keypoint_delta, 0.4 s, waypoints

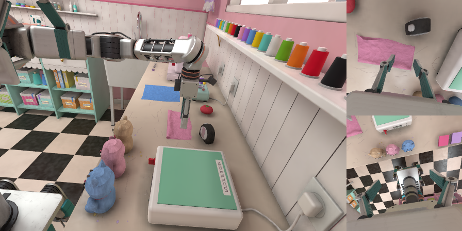R -229 120 328, 0 100 0, -3 0 -100, 144. L 79 382 607, 0 100 0, -4 0 -100, 60. Camera 1296, 5 52 85, 100 -9 0

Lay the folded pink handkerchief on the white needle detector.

R500500500500500505500500496 L504556499503500516498500484
